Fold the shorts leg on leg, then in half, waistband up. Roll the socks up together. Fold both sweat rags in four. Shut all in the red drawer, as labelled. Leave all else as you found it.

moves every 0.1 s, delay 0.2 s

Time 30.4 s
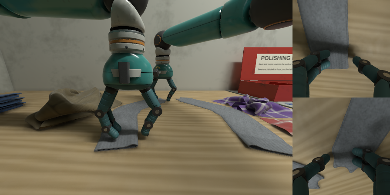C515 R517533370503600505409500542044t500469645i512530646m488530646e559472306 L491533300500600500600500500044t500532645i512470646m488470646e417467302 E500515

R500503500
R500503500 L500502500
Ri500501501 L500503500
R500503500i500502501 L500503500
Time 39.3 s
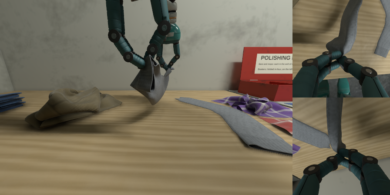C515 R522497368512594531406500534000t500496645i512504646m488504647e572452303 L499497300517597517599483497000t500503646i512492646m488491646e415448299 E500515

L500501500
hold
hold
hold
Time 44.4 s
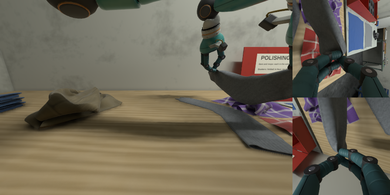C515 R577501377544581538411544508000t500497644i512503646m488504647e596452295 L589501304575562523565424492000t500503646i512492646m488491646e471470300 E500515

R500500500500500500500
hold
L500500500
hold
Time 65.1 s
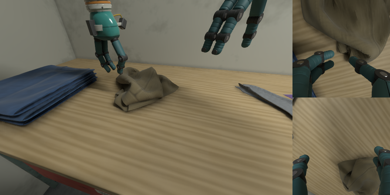C534 R550509317500600500413500451126t500425646i512574647m488574646e597465261 L475534336504600506579500439020t500519643i512482645m488482645e406465300 E515535

L500517499497502502500
L500512500498502502500
L500506500
L500502500
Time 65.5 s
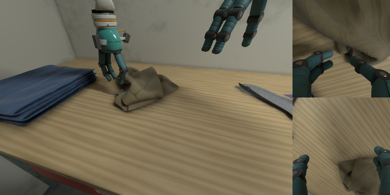C534 R550508317500600500413500451126t500425646i512574647m488574646e597465261 L474541335501600501577499436032t500525646i512476646m488476646e408468301 E515535

hold
hold
L500502501
L500504501500499500500
L500507501
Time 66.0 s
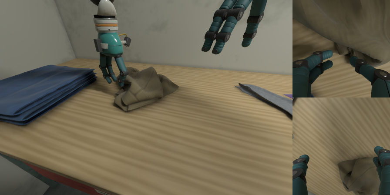C534 R550508317500600500413500451126t500425646i512574647m488574646e597465261 L474542335500600500576500435033t500525646i512475646m488475646e409469301 E515535

L500509501500499500500
L499510502500499500500
L499510502
L499509502500498500500
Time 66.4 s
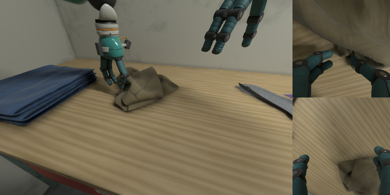C535 R550509317500600500413500451126t500425646i512574647m488574646e597465261 L474545336500600500577500436033t500525646i512475646m488475646e410470301 E515535

L500509502
L500509501
L500510501501499500500
L499508501
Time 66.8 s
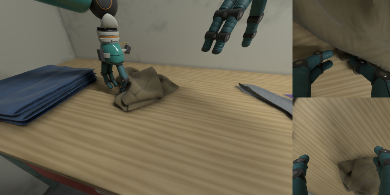C535 R550509317500600500413500451126t500425646i512574647m488574646e597465261 L474549337500600500578500438033t500525646i512475646m488475646e410473302 E515535

L499506501500499500500
Lt500501499
hold
Lt500502500
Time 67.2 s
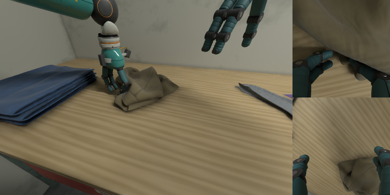C535 R550508317500600500413500451126t500425646i512574647m488574646e597465261 L474552337500600500579500439033t500525646i512475646m488475646e411474302 E515535

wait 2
L500501500
L500502500
L501503500
L501503500
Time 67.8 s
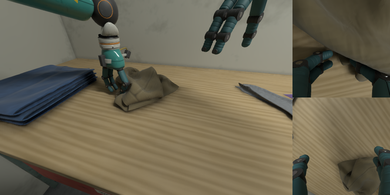C535 R550509317500600500413500451126t500425646i512574647m488574646e597465261 L474553337500600500579500439034t500526645i512475646m488475646e411474302 E515535

hold
L500502500
hold
Lt500502501
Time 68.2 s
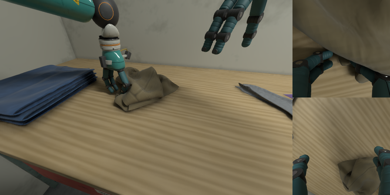C534 R550509317500600500413500451126t500425646i512574647m488574646e597465261 L474554337500600500579500439034t500526645i512475646m488475646e411475302 E515535

L500502500
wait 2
Lt500497500i500504500m500503500
Lt500495500i500505500m500504500
hold
L499502500t500495500i500505500m500504500
Lt500495500i500505500m500504500
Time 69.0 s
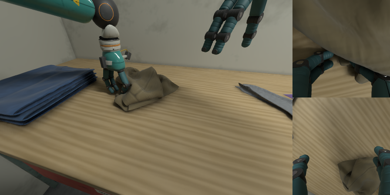C534 R550509317500600500413500451126t500425646i512574647m488574646e597465261 L474554337500600500579500439030t500524645i512478646m488477646e411475302 E515535

Lt500495500i500505500m500504500
Lt500495500i500505500m500504500
Lt500495500i500505500m500504500
Lt500495500i500505500m500504500
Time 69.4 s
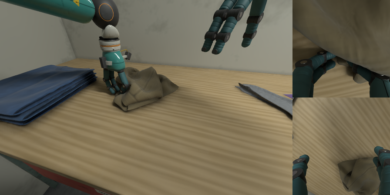C534 R550509317500600500413500451126t500425646i512574647m488574646e597465261 L474554337500600500579500439020t500519645i512483646m488482646e411475302 E515535

Lt500495500i500505500m500504500
L499502500t500495500i500505500m500504501
L499503501t500494500i500506500m500504501
Lt500494499i500506499m500505500
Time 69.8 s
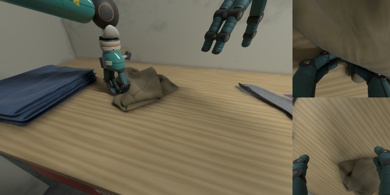C534 R550509317500600500413500451126t500425646i512574647m488574646e597465261 L474554337500600500579500439011t500515646i512488647m488486646e411475302 E515535

Lt500499499i500507499m500506499
L498503500i500507499m500506499
Li500506500m500505500
Li500505500m500504500
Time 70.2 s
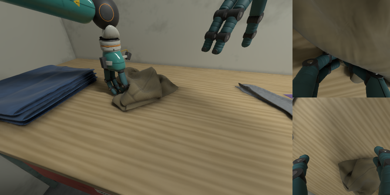C534 R550509317500600500413500451126t500425646i512574647m488574646e597465261 L474554337500600500579500439003t500512646i512492647m488491647e411475302 E515535

Lm500505500
Li500502499m500501500
Lt500488495i500511494m500509495
L499503500t500477488i500519489m500517490
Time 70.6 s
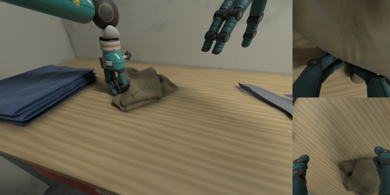C534 R550509317500600500413500451126t500425646i512574647m488574646e597465261 L474554337500600500579500439000t500513645i512498647m488497647e411475302 E515535

Lt500470482i500524485m500522486
Lt500476485m500518489
L500501500
L500502500i500519488
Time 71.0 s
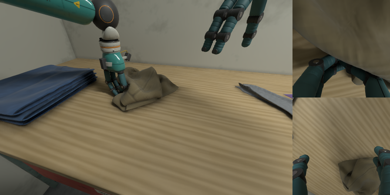C535 R550508317500600500413500451126t500425646i512574647m488574646e597465261 L474555337500600500579500439000t500504642i512504644m488503643e411476302 E515535

hold
L500502500
L500503500
hold
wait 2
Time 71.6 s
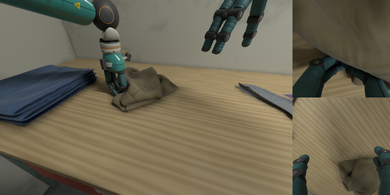C534 R550508316500600500413500451126t500425646i512574647m488574646e597465261 L474555337500600500579500439000t500504642i512504644m488503643e411476302 E515535

L500503500
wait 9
L500502499
hold
hold
hold
L499503500
hold
hold
L499499499
L498496498
L496493498
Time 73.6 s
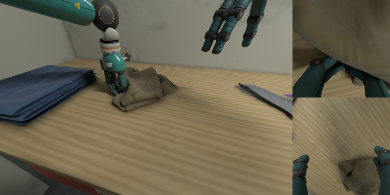C534 R550508317500600500413500451126t500425646i512574647m488574646e597465261 L474555337500600500579500439000t500504642i512505644m488503643e411476302 E515535

L495490497
L494488496
L494489496
L494490496
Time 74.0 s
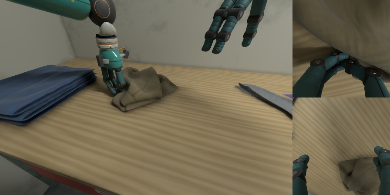C535 R550508316500600500413500451126t500425646i512574647m488574646e597465261 L472552336500600500579500439000t500503641i512507643m488503643e409474301 E515535

L494490495
L493490494
L493491493
L492492492i500512490
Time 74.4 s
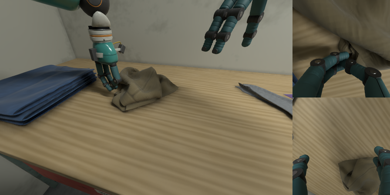C535 R550508317500600500413500451126t500425646i512574647m488574646e597465261 L469547334500600500579500439000t500503641i512507643m488503643e406471300 E515535

L492493492
L493494493
L495496495t500482488i500511492m500514491
Lt500488493i500507496m500509495
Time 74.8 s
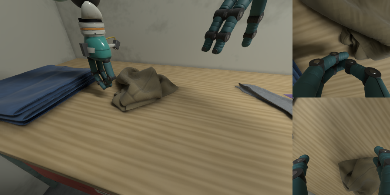C535 R550508317500600500413500451126t500425646i512574647m488574646e597465261 L466544331500600500579500439000t500502641i512506642m488503643e401469298 E515535

L500500499t500494496i500502498m500505497
Lt500500499i500498501m500500501
Lt500506502i500494503m500496502
R499500500t500504500i500496500m500495500 L500500500t500508502i500492503m500494502
R496500499500503500500t500512500i500488500m500487500 L498497501499499499500t500514503i500485504m500487503
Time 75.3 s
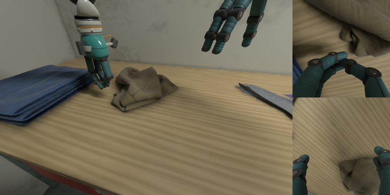C535 R550508317500600500413500451126t500425646i512574647m488574646e597465261 L465543330500600500579500439000t500503641i512503643m488501644e400468297 E515535

R491501497500508500500 L495494503499499498500t500525504i500473505m500473504
R485502496500512500500t500509499i500490499m500489500 L492490504499499497500t500531503i500470503m500470502
R481503495500515501500t500507499i500490499m500488500 L491488504499499496500i500472500m500473500
R479504494500517501500t500506500i500489500m500488500 L490487505499498495500m500484499
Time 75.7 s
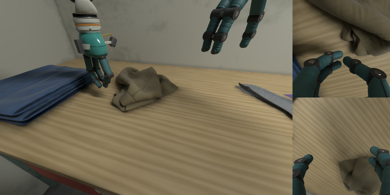C535 R548509316500600500410500456111t500435646i512563647m488563647e596465261 L464541330501600499580499440009t500516644i512491647m488489647e399467297 E515535

R480505495499517501500t500506500i500488500m500488500 L490487504499498495500t500504500i500490499
R480506495499517500500t500507500i500488500m500488500 L491487504499498496500
R479506496500517500500t500508500i500488500m500488500 L491488504498498496500i500499500m500500499
R479507497500517501500t500508500i500488500m500489500 L491489505498498496500t500499500
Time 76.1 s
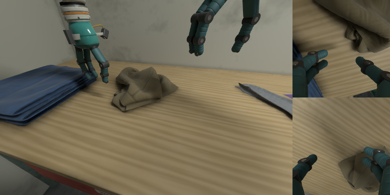C534 R539510314499600500402499478091t500442646i512551647m488549647e593467264 L460536332508600498581492442057t500538645i512464647m488464647e393465293 E515535

R479508498500517501500t500509500i500495500m500495500 L492489504499498496500i500501500m500501500
R479509498500517501500t500509500i500495500m500496500 L492490503499499495500
R479508499500517501500t500509500 L492490503499499495500t500499500
R479509500500517500500t500504500i500499500m500499500 L492491503499498496500
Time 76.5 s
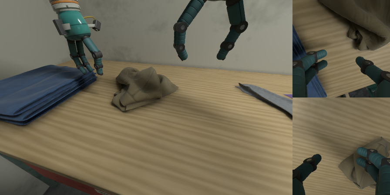C534 R530513313498600500400498504069t500452646i512538647m488537647e588469266 L457531334514599496582486444057t500538645i512463647m488464646e390463291 E515535

R479509501500517500500t500506499i500492499m500493499 L493491503499498496500
R479509502500517501500t500503500i500499500m500499500 L493492503499498496500
R480510502500516501500t500507499i500495499m500495499 L494492503498498496500
R480511503500516501500t500502500i500503500m500503500 L494493502498499495500
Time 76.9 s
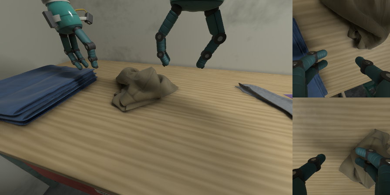C534 R521517313498600501405498530058t500460646i512536647m488535647e582471269 L453527335521598495582480447056t500537645i512464647m488464647e386461288 E515535

R479510505500516501500i500502500e483502505 L493494502499499495500
R479511505500515500500 L493494501500500495500
R479512505501514500500 L494494501500501495500
R479515505501514501500 L494495502500500495500
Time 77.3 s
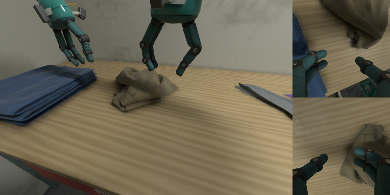C535 R512522314497600502415496552053t500464645i512534646m488534646e574473271 L451523337528596494582473449056t500537645i512464647m488464647e383460286 E515535

R479516506501514501500 L495495502499500495500
R478517506501514501500 L495496501499501495500
R478517506501514501500 L495496501500501495500
R477518506501514501500 L496496501500500494500
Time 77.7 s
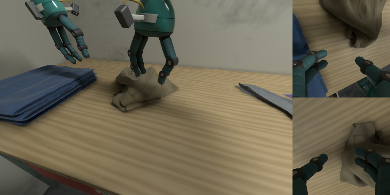C534 R503528317497600503428495569054t500464645i512535646m488535646e566476273 L448521337535593493579467449056t500537645i512464647m488464647e381460283 E515535

R478518506501514500500 L496497501500500495500
R482516505501511500500 L496498501500501496500
R487511504501508501500 L498498501499501497500
R494506502
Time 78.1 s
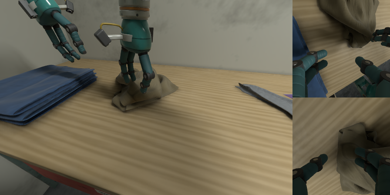C534 R493536320497600505445494583054t500464645i512535646m488535646e555480274 L447519338542590493576460448056t500537645i512464647m488464647e379460281 E515535

hold
R500500500
hold
hold
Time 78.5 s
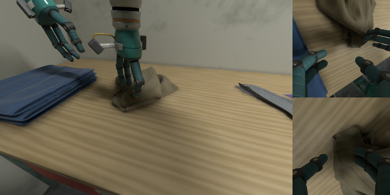C535 R489539321496600506451493587054t500464645i512535646m488535646e552482273 L446519338544589491574458448056t500537645i512464647m488464647e379461281 E515535

R500502500
R500505500
R500509500
R500511500
R500512499
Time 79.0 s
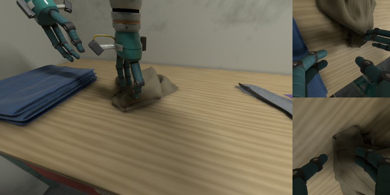C535 R489540321496600506451493587054t500464645i512535646m488535646e552482273 L446519338544589491574458448056t500537645i512464647m488464647e379461281 E515535

R500511499
R500511500
R500512500
R500512500
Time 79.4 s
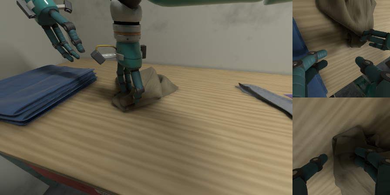C535 R489545320496600506451493587054t500464645i512535646m488535646e551485273 L446519338544589491574458448056t500537645i512464647m488464647e379461281 E515535

R500512500
R500509500500501500500
R500507500m500501501
hold
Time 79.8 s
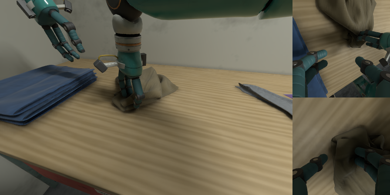C534 R489550321496600506451493587054t500464645i512535646m488535646e551487272 L446519338544589491574458448056t500537645i512464647m488464647e379461281 E515535

hold
hold
hold
hold
hold
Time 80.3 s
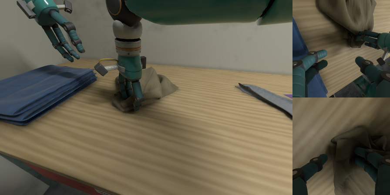C534 R489551321496600507451492587054t500464645i512535646m488535646e551488272 L446519338544589491574458448056t500537645i512464647m488464647e379461281 E515535

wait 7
Rm500501501
hold
hold
hold
hold
hold
hold
Rt500505500i500495500m500495500
hold
Rt500505500m500495500
R501502499t500505500i500495500m500495500
Rt500505500m500495500
Rt500505500i500496500m500495500
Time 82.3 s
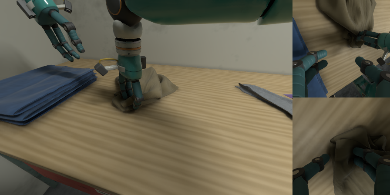C534 R489551321496600507451492587047t500468645i512531646m488533646e551488272 L446519338544589491574458448056t500537645i512464647m488464647e379461281 E515535

Rt500505500i500496500m500495500
Rt500505500i500496500m500495500
Rt500505500i500496500m500495500
Rt500505500i500496500m500501500
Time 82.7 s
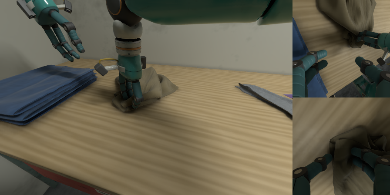C534 R489551321496600507451492587037t500474645i512527646m488531646e551488272 L446519338544589491574458448056t500537645i512464647m488464647e379461281 E515535

Rt500505500i500496500m500501500
Rt500505500i500496500
Rt500505500i500496500
R500503500t500505500i500496500
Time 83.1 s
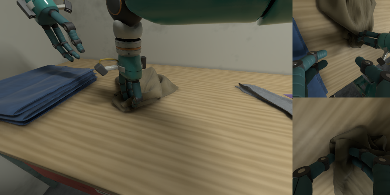C534 R489551321496600507451492587029t500480645i512522646m488530646e551488272 L446519338544589491574458448056t500537645i512464647m488464647e379461281 E515535

Rt500505500i500496500
R501502499t500505500i500496500
Rt500505500i500495500m500501501
R501502500t500505500i500495500
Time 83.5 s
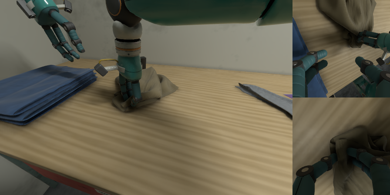C534 R489551321496600507451492587021t500485645i512518646m488530646e550488272 L446519338544589491574458448056t500537645i512464647m488464647e379461281 E515535

Rt500505500i500495500
Rt500505500i500495500
Rt500506500i500494500
R501503500t500506499i500494499
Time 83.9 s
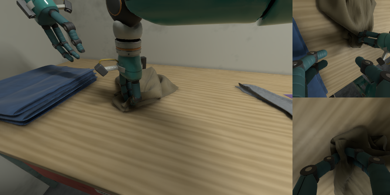C534 R489551321496600507451492587014t500491646i512514647m488530646e551488272 L446519338544589491574458448056t500537645i512464647m488464647e379461281 E515535

Rt500506499i500493499
Ri500492499
Rt500503499i500496498m500499500
Rt500515492i500486494m500489498
Rt500526483i500477488m500479494
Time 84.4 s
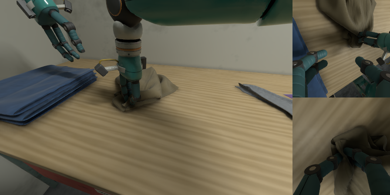C534 R489551321496600507451492587009t500495647i512512649m488530646e551488272 L446519338544589491574458448056t500537645i512464647m488464647e379461281 E515535

Rt500532477i500471484m500474492
Rt500529479i500471485m500480494
hold
Rt500528480
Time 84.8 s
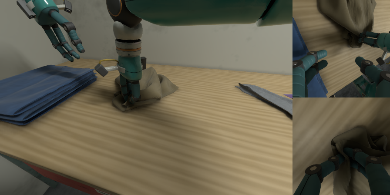C534 R489551321496600507451492587000t500500644i512512648m488518644e551489272 L446519338544589491574458448056t500537645i512464647m488464647e379461281 E515535

hold
hold
hold
hold
R501503499
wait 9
R500499500
R501497499
R502495498
R502491498
R501488498
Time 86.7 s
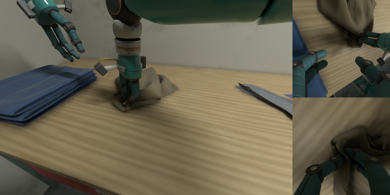C534 R489551321496600506451493587000t500500644i512512648m488519644e551488272 L446519338544589491574458448056t500537645i512464647m488464647e379461281 E515535

R502486498
R503486499499500499500i500470484
R503485499499499499500
R504484499500497498500
